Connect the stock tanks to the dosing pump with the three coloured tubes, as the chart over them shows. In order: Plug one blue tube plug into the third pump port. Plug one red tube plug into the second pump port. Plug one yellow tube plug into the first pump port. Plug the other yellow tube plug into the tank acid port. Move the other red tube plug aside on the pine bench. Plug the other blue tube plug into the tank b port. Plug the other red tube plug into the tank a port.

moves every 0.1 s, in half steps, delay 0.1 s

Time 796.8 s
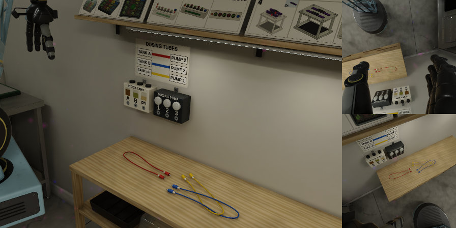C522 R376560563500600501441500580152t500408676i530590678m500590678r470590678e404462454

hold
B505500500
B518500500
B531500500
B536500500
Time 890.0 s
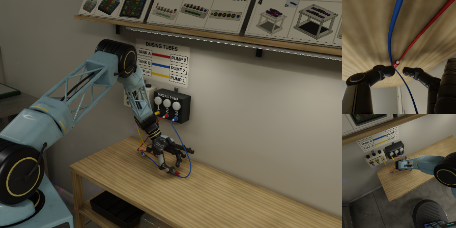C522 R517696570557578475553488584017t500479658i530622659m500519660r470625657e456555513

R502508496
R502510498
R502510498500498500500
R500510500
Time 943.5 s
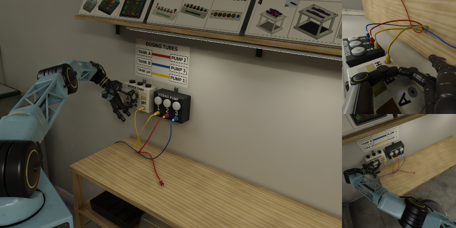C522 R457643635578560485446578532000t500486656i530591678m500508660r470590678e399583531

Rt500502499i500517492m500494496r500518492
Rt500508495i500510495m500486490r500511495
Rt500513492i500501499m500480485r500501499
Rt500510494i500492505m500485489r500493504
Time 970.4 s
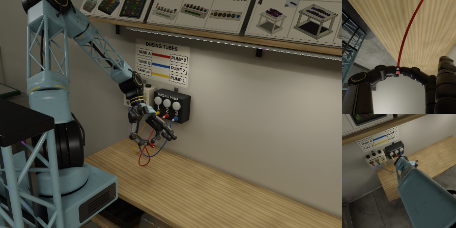C522 R482647545539581457578496563007t500482659i530608670m500512660r470599675e396510517

R417478522492448515500e474456436
R422482527494448513500
R428484531495448511500
R431486538493446509500
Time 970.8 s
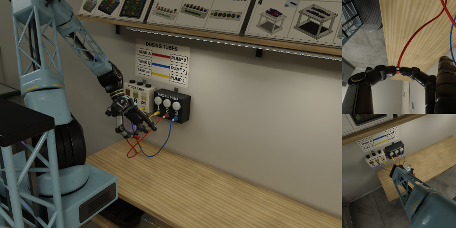C522 R465643551546584470547506588007t500482659i530608670m500512660r470599675e392501504

R434490544491446509500
R438492549491448507500
R441494555494448503500
R444496562494446501500
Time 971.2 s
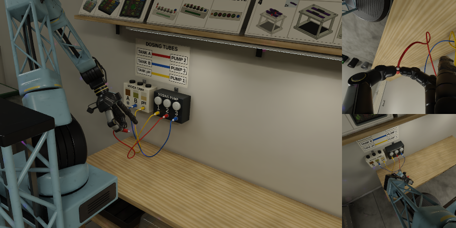C522 R450641564552584486503514599007t500482659i530608670m500512660r470599675e390498498

R447500570492446499500
R452504577490446497500
R457508587491446493500
R460510594491448491500
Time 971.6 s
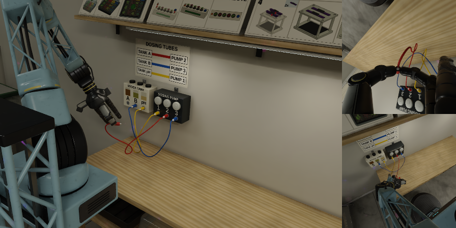C522 R441642579557582500469522592007t500482659i530608670m500512660r470599675e385501500

R465512603489448489500e465540536
R472518611490448487500
R478522618490448483500
R487522623490452481500
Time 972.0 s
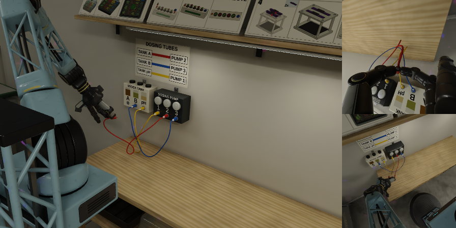C522 R433646607563576518437537569007t500482659i530608670m500512661r470599675e379511510

R501518621490460483500
R518512613492470483500
R535506597494480485500
R541500580494490487500
